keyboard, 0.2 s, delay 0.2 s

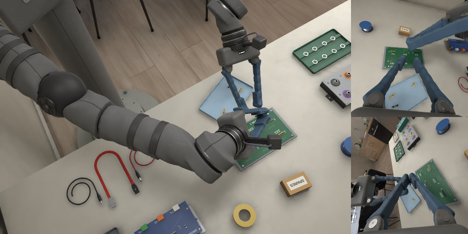R 158 679 339, 57 55 61, 26 58 -77, 1. L 138 702 384, 23 65 -72, -93 -7 -36, 23. Camera 811, -8 89 45, 100 9 0

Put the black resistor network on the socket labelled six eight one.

R> d7 f7 w4 k4 q1 l3 x1 L> a3 f6 w16 i5 q4 j4
